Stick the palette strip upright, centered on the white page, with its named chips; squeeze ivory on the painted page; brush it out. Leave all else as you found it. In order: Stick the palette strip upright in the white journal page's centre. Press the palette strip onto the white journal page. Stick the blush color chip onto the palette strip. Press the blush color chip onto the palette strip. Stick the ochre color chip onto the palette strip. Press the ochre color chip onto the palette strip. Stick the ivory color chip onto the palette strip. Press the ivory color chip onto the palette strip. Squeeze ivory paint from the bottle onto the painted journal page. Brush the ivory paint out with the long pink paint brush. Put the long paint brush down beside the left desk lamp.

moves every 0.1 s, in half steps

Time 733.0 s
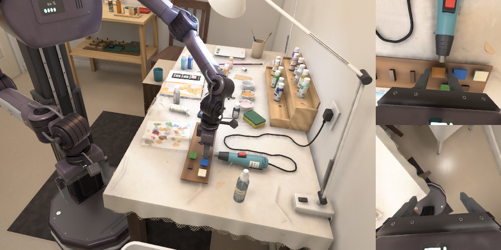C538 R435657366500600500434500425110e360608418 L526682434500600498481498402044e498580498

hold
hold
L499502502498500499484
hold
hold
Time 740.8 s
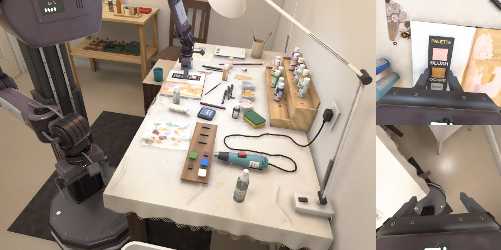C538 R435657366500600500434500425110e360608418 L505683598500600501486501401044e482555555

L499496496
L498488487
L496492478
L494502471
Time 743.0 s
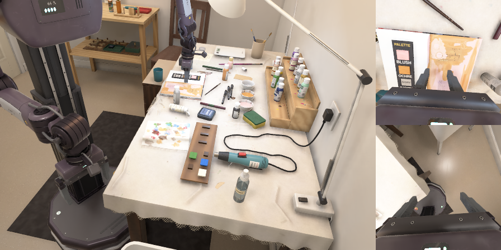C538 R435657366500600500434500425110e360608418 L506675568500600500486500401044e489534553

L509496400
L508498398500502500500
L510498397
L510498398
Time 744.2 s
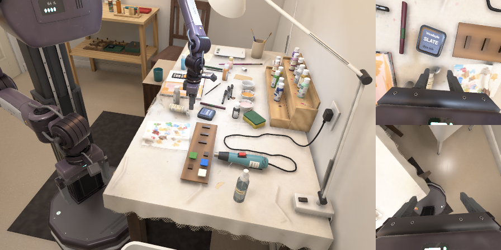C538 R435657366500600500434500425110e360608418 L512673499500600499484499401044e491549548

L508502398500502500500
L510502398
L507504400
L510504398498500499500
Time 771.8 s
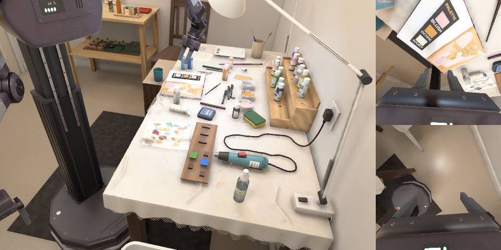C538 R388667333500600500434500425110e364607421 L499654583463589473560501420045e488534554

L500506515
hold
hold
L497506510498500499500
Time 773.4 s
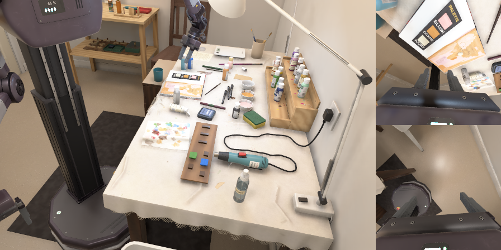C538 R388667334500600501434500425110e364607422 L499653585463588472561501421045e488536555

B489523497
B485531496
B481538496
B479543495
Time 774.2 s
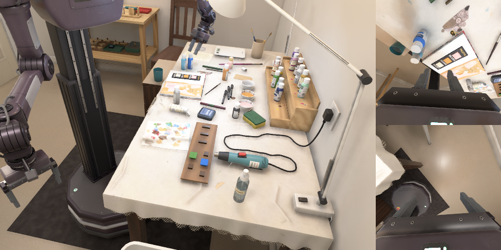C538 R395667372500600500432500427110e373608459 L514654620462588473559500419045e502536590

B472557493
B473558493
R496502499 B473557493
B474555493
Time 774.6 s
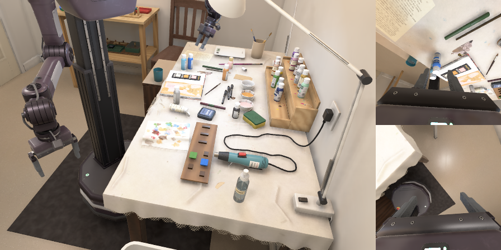C538 R401666400500600500430500429110e381608486 L525654644461588473557500418045e512535614

B476551493
B478547494
B479542494
B482536495
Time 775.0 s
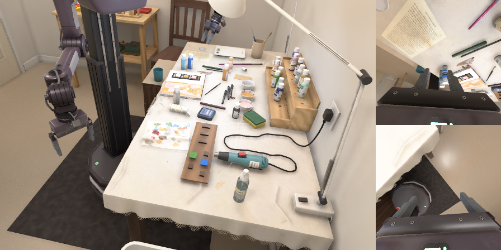C538 R406666422500600500429500430110e388608509 L535654664461588474555500417045e521535635

B486530496
B489523497
B492515498
B496507499
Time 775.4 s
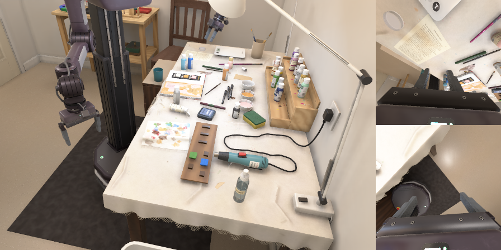C538 R409666434500600500428500431110e391608520 L540655675460588474554500416045e526535645

hold
hold
hold
hold
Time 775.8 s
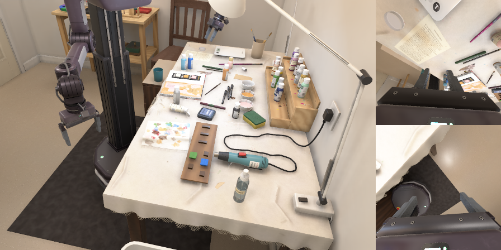C538 R408667433500600500428500431110e391608521 L540654674460588475554500416045e526535645

hold
hold
hold
hold
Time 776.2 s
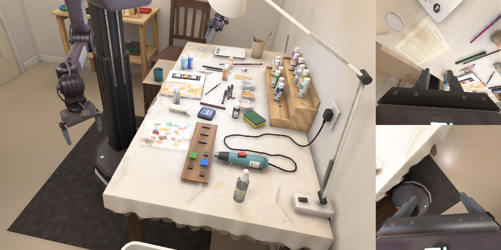C538 R409666434500600500428500431110e391608521 L540654675460588474554500416045e526535645

hold
hold
hold
R498504502
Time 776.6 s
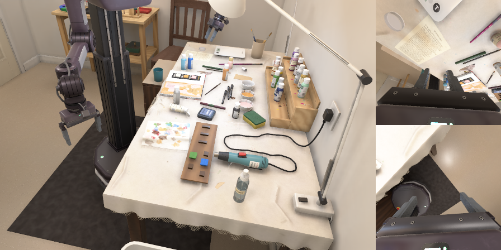C538 R409667434500600500428500431110e391608521 L540654674460588475554500416045e526535645

R498508502
R498512500e500510500 Le500498502
R498514500e502516500
R498514500e502516500 Le498498502
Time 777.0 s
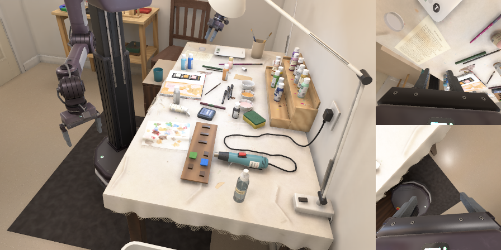C538 R409669434500600500428500431110e391609521 L540654674460588475554500416045e526535645

R498516500e502516500 L498498502e498498502
R498520500e500518500 Le498500502
R498524500e500522502 Le498500502
R498526500e500524502 Le498500502
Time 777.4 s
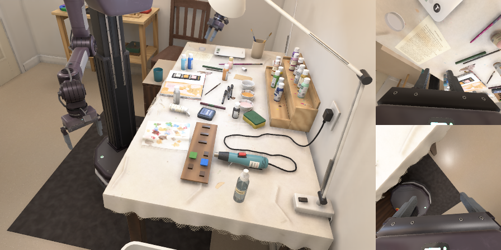C538 R409673434500600500428500431110e391613521 L540654675460588475554500416045e526535646

R498528502e502526500 Le498502502
R498530500e502528500 Le496502499
R496532499e500530500 Le496502499
R498534500e500532500 Le496502499
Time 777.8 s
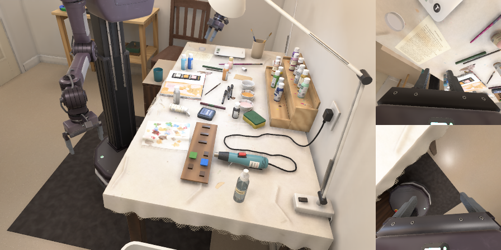C538 R409679434500600500428500431110e391620521 L540654675460588475554500416045e525536646

R498536500e500534500 L498498500e496504497
R498536500e502536502 Le495504497
R498538500e502538502 Le495506497
R498542502e502540500 Le495506495
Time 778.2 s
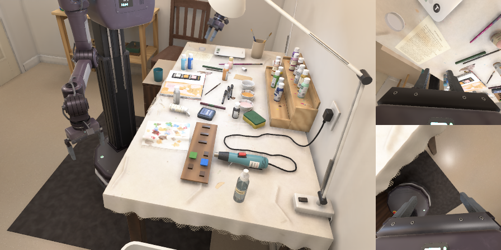C538 R409687434500600500428500431110e391628521 L540654675461588475554500416045e524537645

R498542502e500540500 Le495508493
R498544500e500540500 Le495508493
R498544500e500540500 Le493508492
R498546500e500540500 Le493510492
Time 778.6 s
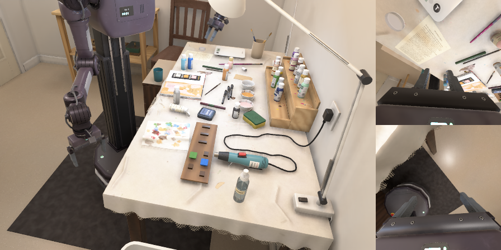C538 R409696434500600500428500431110e391637521 L540654675460588475554500416045e523539644

R498546500e500540500 Le494510491
R498548500e498540502 Le494510491
R498548500e498540502 Le494512491
R498544502e500540500 Le494512489
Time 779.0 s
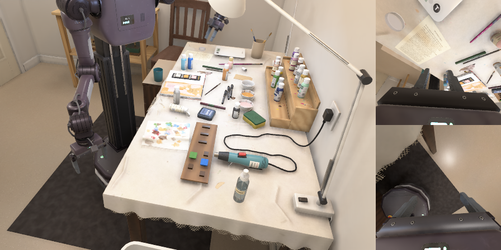C538 R409706434500600500428500431110e391646521 L540654675460588475554500416045e521541642

R498542502e500540500 Le494514489
R498542500e500540500 Le494514489
R498542500e502540500 Le494514489
R498542500e502540500 Le492516488
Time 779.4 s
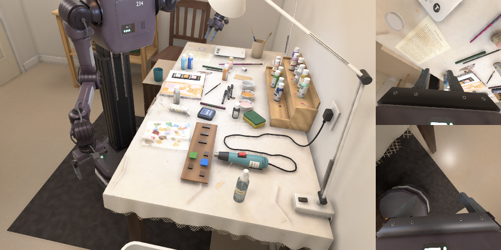C538 R409715434500600500428500431110e391654521 L540654675460588475554500416045e519544639

R498542500e500540500 Le492516488
R498540500e500540500 Le495516487
R498540500e500540502 Le495518487
R498544500e500540502 Le495518487
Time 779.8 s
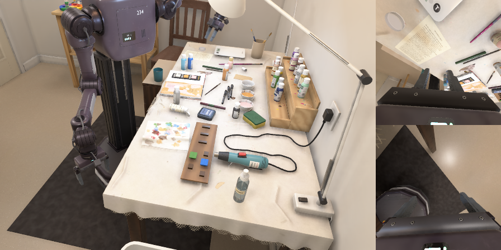C538 R409724434500600500428500431110e391663521 L540654675460588475554500416045e518548637

R500544502e500540500 Le495518487
R500540502e500540500 Le495520485
R498540500e502540500 Le495520485
R498542500e502540500 Le495522485
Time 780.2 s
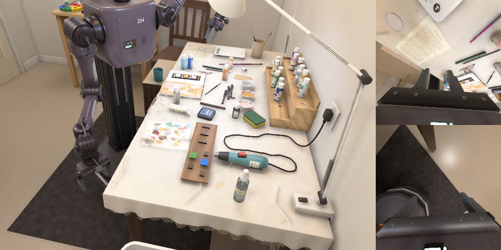C538 R409733434500600500428500431110e391672521 L540654675460588475554500416045e516552634

R498542500e502540500 L498502500e495522485
R498540500e502540500 Le495524485
R498536500e502540500 Le495524485
R498534500e504540503 Le495524485
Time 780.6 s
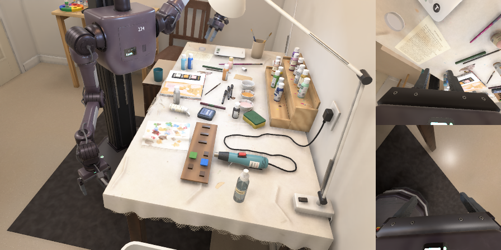C538 R409741434500600500428500431110e391681521 L540654675460588475554500416045e515557630

R500534500e504538503 Le495524485
R500532500e502532500 Le497522487
R498528500e500528500 Le498518489
R498526500e500524500 Le498516491
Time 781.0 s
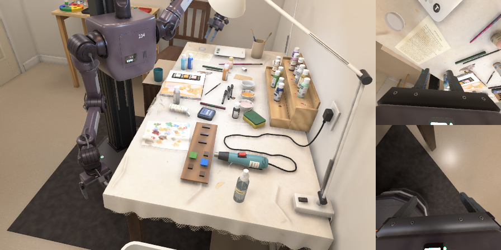C538 R409747434500600500428500431110e391689521 L540654675460588475554500416045e514561628

R498526500e500522500 Le498514491
R498524500e500520500 Le500514492
R498520500e500516500 Le499512494
R498516500e500514500 Le499510496
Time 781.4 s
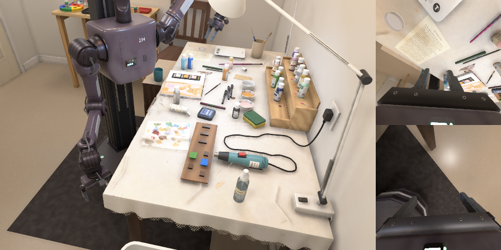C538 R409752434500600500428500431110e391693521 L540654674460588474554500416045e513564626

R498514500e500512500 L498504502
R500512502e500510500
R500510502e500506500 L496502499
R498508500e500504500
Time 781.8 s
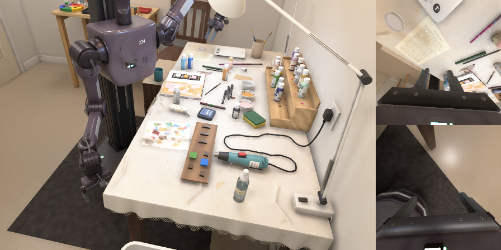C538 R409754434500600500428500431110e391695521 L540654675460588475554500416045e513566625

hold
hold
L516508501503502496500
L536516502506504491500
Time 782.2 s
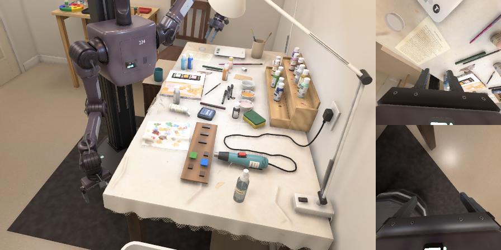C538 R409754434500600500428500431110e391695521 L542655675461589475554500416045e513566625

L563526503510506484500
L585534504513508476500
L597538504514510474500
L602538503514512472500
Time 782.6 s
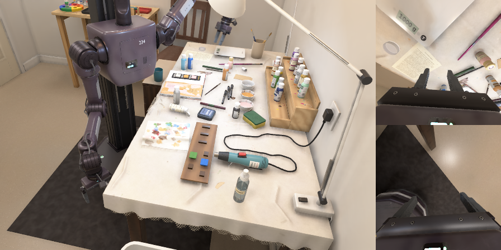C538 R409754434500600500428500431110e391695521 L559661675474595485549500413045e515570628

L604540499514512474500
L606538494513514476500
L603536487511516478500
L602534483508516479500
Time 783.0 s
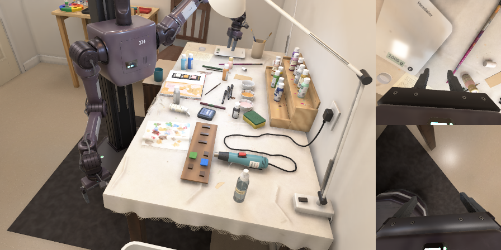C538 R409754434500600500428500431110e391695521 L583669674490599496539500408045e521577630

L599534476505518485500
L598532470502522488500
L596532463502524490500
L591528458501524494500
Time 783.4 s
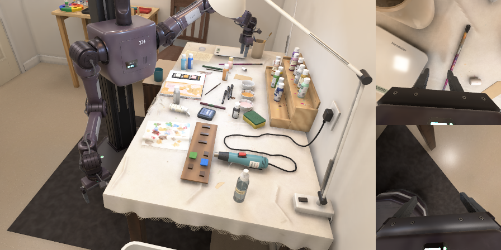C538 R409754434500600500428500431110e391695521 L605676667499600500524500403045e532589627

L578524459501520496500
L562522466500518498500
L544516477500514498500
L525510487500508498500
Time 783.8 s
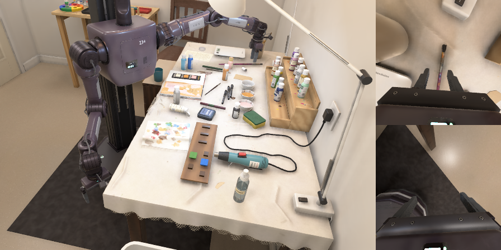C538 R409754434500600500428500431110e391695521 L620681660500600500511501401045e540604623

L510504492
L499500496498502500500
hold
hold
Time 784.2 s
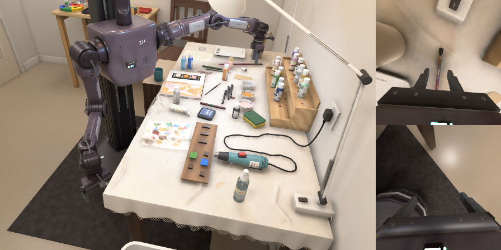C538 R409754434500600500428500431110e391695521 L621681659500600500510500400045e540607623

hold
hold
L494510499500502500481
L493518496
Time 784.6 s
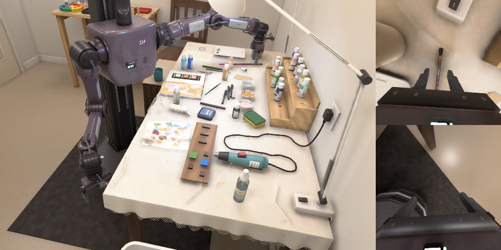C538 R409754434500600500428500431110e391695521 L621682659500600500509500400045e540607623

L493522496
L495520497500502500500
L494518499
L496514499
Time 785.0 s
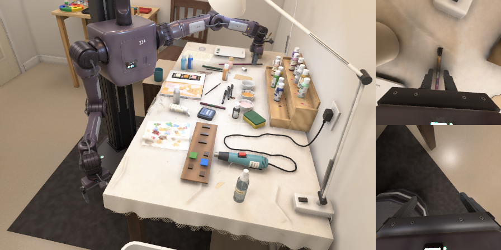C538 R409754434500600500428500431110e391695521 L620687659500600500508500400026e541608623

L496508499
hold
L496498499500500498500
L496500499500500498474
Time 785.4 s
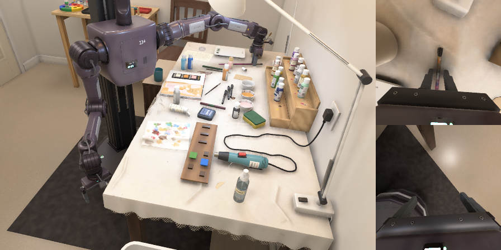C538 R409754434500600500428500431110e391695521 L620688659500600500508500400026e541608623

hold
hold
hold
hold
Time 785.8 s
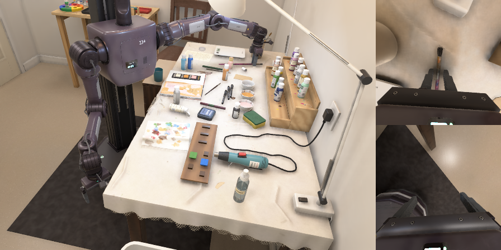C538 R409754434500600500428500431110e391695521 L620688659500600500508500400018e541608623

hold
hold
hold
L496490499
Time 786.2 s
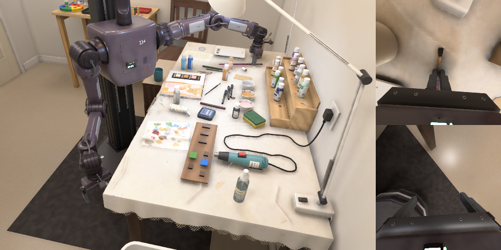C538 R409754434500600500428500431110e391695521 L620688659500600500508500400008e541608623

L496476499
L496454499
L494430499500498502500
L486414499501494506500
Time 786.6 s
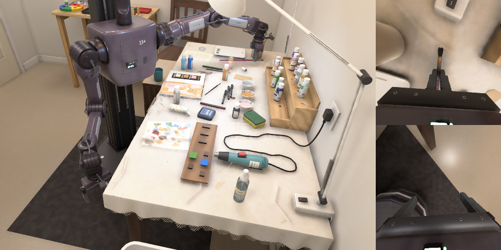C538 R409754434500600500428500431110e391695521 L620678659500600500508500400008e540603622

L475408503499490512500
L467420503499488516500
L465446503499488516500
L469468502497488514500
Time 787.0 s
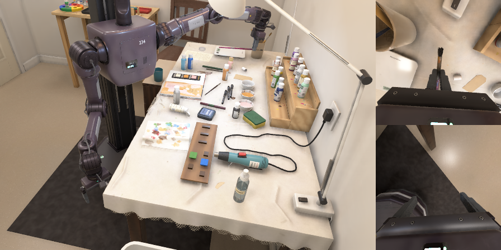C538 R409754434500600500428500431110e391695521 L615661659490599499517500401008e539598621

L475482501498490512500
L483494503
hold
L494498499500500500500
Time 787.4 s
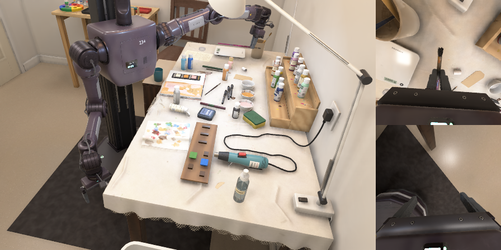C538 R409754434500600500428500431110e391695521 L612659660485599497521500402008e539599621

hold
hold
hold
hold
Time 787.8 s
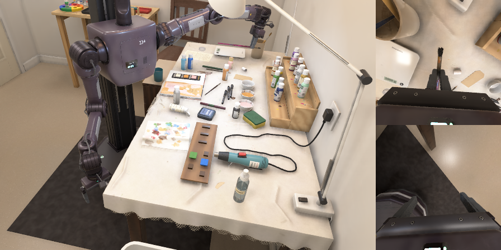C538 R409754434500600500428500431110e391695521 L612659660485599497521500402008e539599621

L495500497
L493498494
L493496494
hold
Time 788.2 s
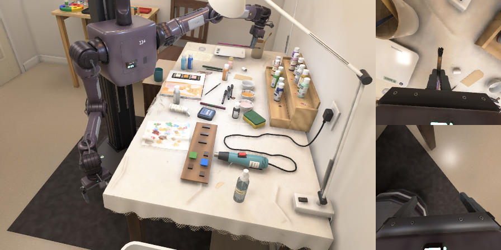C538 R409754434500600500428500431110e391695521 L611658659485599497521500402008e538597621

hold
hold
B499498500
B495490500
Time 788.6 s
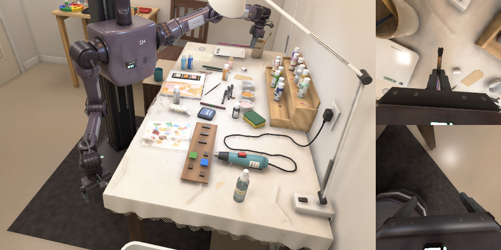C538 R408754434500600500428500431110e391695521 L611659659484599497521500402008e538597621

B488478500
B481466500
B476457500
B473451500
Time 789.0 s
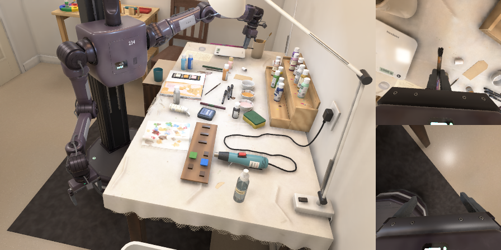C538 R393754430500600500428500431110e376695517 L596658655485599497521500402008e523596616

B472447500
B472447500
B473450501
B476455501
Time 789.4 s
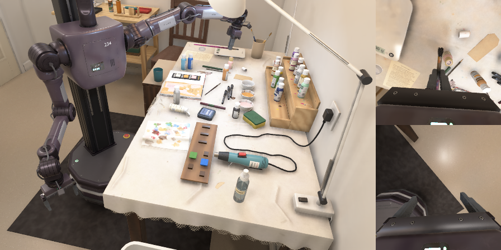C538 R368755422500600500428500431110e351695510 L570658648485599497521500402008e498597609

B480463500
B485473500
B491485500
hold
